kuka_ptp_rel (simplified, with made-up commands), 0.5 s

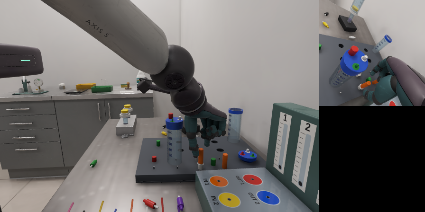R joints 37 84 53 84 -38 17 -53, 612 99 82, 7 7 -100, 50 86 9, 25, tips 15 19 125, 15 75 126, 7 44 74, -10 40 66, -21 39 58. Torso joints 882. Base. Camera 594 -337 290, -19 95 -23, 98 19 -3

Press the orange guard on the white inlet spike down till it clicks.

PTP_REL {A1 -7.58, A2 -2.56, A3 -2.15, A4 -5.90, A5 2.27, A6 5.74, A7 5.30}
GRIP(29.1)
SET_little({little_x -0.5, little_y -0.1, little_z 1.6})
